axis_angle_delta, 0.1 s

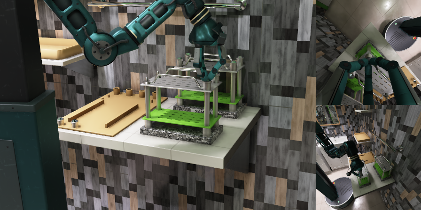R 254 -440 209, 1 -2 -100, -1 100 -2, 5, tips 0 -9 152, 11 6 151, -9 5 151. Base. Camera -945 -521 525, 93 18 -32, 18 -98 -3

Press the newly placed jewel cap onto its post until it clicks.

position: 0.0 0.2 -0.8; rotation: 0.90 0.44 0.02 1.2; gripper: 0.0; thumb: 0.0 0.2 -0.1; index: -0.5 -0.3 -0.2; middle: 0.5 -0.3 -0.2
